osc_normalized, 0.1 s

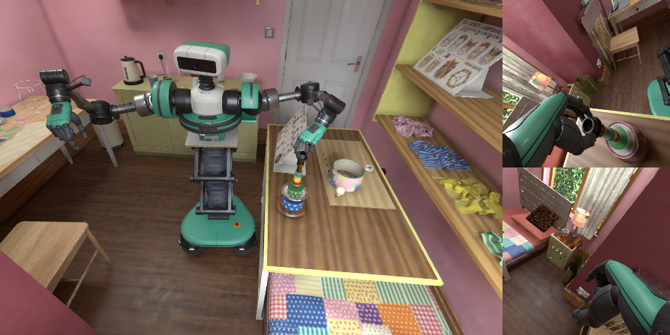R 417 -411 1208, 0 17 -99, 100 10 1, 39, tips 15 10 125, 15 83 126, 6 44 74, -10 40 66, -21 39 59. L 354 423 1123, -1 1 -100, -57 82 1, 27, tips 14 -26 124, 25 -68 126, 7 -69 126, -10 -42 56, -22 -42 51. Base. Camera 1147 172 1705, -77 4 -64, 2 100 3

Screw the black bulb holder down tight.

[0.000, 0.000, 0.000, 0.000, 0.000, 0.000, 0.19, 0.000, 0.000, 0.000, 0.000, 0.000, 0.000, 0.000, 0.000, 0.000, 0.000, 0.000, 0.000, 0.000, 0.000, 0.000, -0.002, 0.002, -0.001, 0.001, 0.000, 0.319, 0.35, 0.000, 0.007, -0.001, 0.002, -0.012, 0.001, 0.000, -0.007, 0.001, 0.000, 0.000, 0.000, 0.000, 0.000, 0.000, 0.000, 0.000, 0.000]
